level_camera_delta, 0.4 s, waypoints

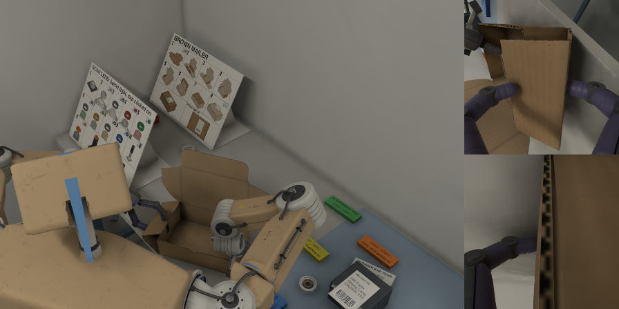R 28 1179 946, 16 84 52, -96 0 29, 4, tips 0 -11 130, 0 10 130. L -216 1117 995, 76 61 -23, -58 79 18, 53, tips 0 35 133, 0 -35 134. Base. Camera 1983, 0 65 76, 100 0 0

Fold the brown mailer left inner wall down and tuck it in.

R499506500501500499496t500518487i500474478 L521497510502503505497t500498500i500501499 B500500500
